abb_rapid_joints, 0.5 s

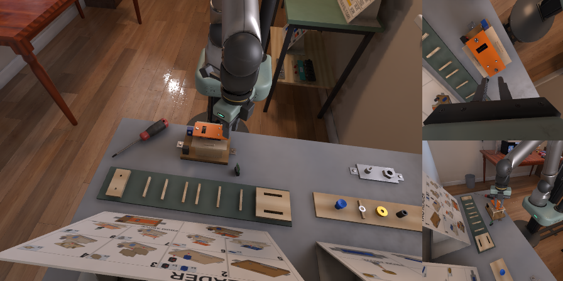R joints 1 14 10 110 -3 57 129, 485 63 888, 0 0 -100, -88 47 0, 24. Torso joints 368. Camera 874 52 1359, -59 -6 -80, -14 99 3
MoveAbsJ [0.8,14.2,10.4,109.5,-3.2,56.7,128.8], vmax, fine, tool0;
g_MoveTo 23.7;
Set_torso [368.1];

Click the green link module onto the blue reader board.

MoveAbsJ [4.4,17.5,16.5,106.2,-6.1,57.2,87.8], vmax, fine, tool0;
